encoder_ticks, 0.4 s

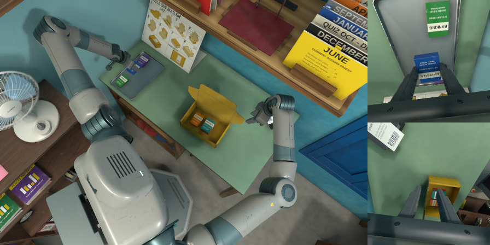R joints 74 6 -73 65 81 -89 -59, 680 64 255, -11 24 -97, -91 -41 0, 40. L joints 24 98 -80 99 65 -17 45, 336 730 98, 31 12 -94, -35 94 0, 54. Torso joints 838. Base. Camera 166 -136 1369, 18 30 -94, 86 -52 0
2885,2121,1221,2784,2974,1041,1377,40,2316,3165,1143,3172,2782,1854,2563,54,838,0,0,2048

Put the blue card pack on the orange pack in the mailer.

2885,2120,1221,2783,2974,1041,1377,40,2393,3161,1146,3378,2529,1662,2858,44,838,0,0,2048
